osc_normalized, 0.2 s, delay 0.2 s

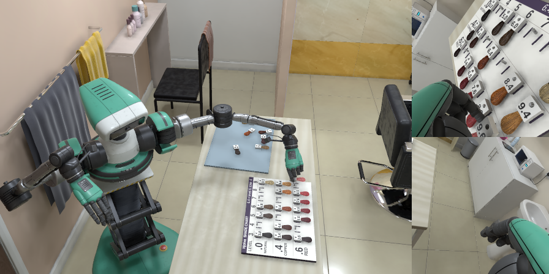R 502 -206 1171, 1 1 -100, 92 38 1, 96, tips 15 -12 123, 21 106 124, 4 106 125, -13 107 122, -28 104 102. L 484 665 900, 14 19 -97, -82 57 -1, 10, tips 15 -29 124, 16 -65 125, 7 -44 63, -10 -43 56, -22 -42 51. Base. Camera 1506 -322 2191, -70 37 -61, 48 88 -2

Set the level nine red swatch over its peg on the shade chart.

[0.000, 0.000, 0.000, 0.000, 0.000, 0.000, -1.00, 0.000, 0.000, 0.000, 0.000, 0.000, 0.000, 0.000, 0.000, 0.000, 0.000, 0.000, 0.000, 0.000, 0.000, 0.000, 0.012, 0.010, -0.011, -0.012, 0.007, -0.017, 1.00, 0.000, 0.000, 0.000, 0.000, 0.000, 0.000, 0.000, 0.000, 0.000, 0.000, 0.000, 0.000, 0.000, 0.000, 0.000, 0.000, 0.000, 0.000]
